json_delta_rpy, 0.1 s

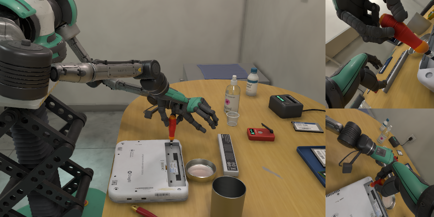R 487 -164 121, 0 -1 -100, 79 61 -1, 12, tips 14 32 124, 23 56 124, 5 63 124, -10 43 56, -22 42 51. L 617 -115 71, 68 -27 -69, -45 59 -67, 44, tips 15 -17 124, 23 -76 125, 6 -76 125, -10 -40 66, -22 -39 59. Camera 439 -1012 574, 2 90 -43, 100 -3 0

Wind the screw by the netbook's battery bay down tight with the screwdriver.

{"right": {"position": {"x": -0.5, "y": 0.1, "z": 0.9}, "rotation": {"roll": -0.4, "pitch": 0.0, "yaw": -2.1}, "grip": 0.00}, "left": {"grip": 0.46}}
